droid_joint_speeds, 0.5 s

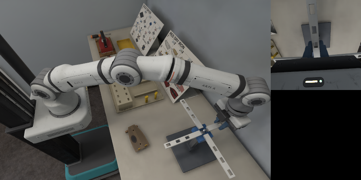R joints 30 62 39 0 80 -31, 698 -372 241, 0 1 -100, 1 -100 -1, 19. Torso joints 569. Base. Camera 305 -519 811, 16 60 -78, 95 -31 -4

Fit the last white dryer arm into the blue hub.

[0.00, 0.01, 0.06, 0.00, -0.06, 0.00, 1.00, 0.000, 0.000, 0.000, 0.000]
